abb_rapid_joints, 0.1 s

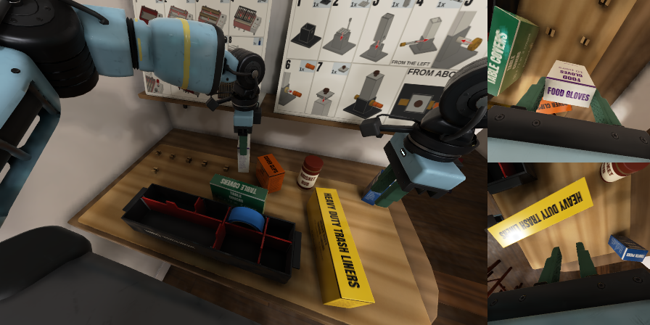R joints 152 40 -115 109 -66 80 -27, 470 -188 197, 0 1 -100, 100 -2 0, 26. L joints 147 19 -126 78 -57 74 148, 588 145 167, 0 0 -100, 97 22 0, 70. Torso joints 391. Base. Camera 198 25 478, 68 22 -70, 30 -95 0
T_ROB_R: MoveAbsJ [151.8,39.9,-114.7,109.0,-66.2,80.4,-27.2], vmax, fine, tool0;
T_ROB_R: g_MoveTo 26.3;
T_ROB_L: MoveAbsJ [147.1,19.3,-125.6,77.7,-56.9,74.1,147.9], vmax, fine, tool0;
T_ROB_L: g_MoveTo 69.9;
Set_torso [391.0];
Set_base [0.0,0.0,0.0];

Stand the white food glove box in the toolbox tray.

T_ROB_R: MoveAbsJ [151.9,39.9,-114.7,109.0,-66.1,80.5,-27.2], vmax, fine, tool0;
T_ROB_L: MoveAbsJ [150.9,19.3,-123.4,75.5,-54.6,79.7,145.6], vmax, fine, tool0;
T_ROB_L: g_MoveTo 60.2;
Set_base [-0.1,0.0,0.0];
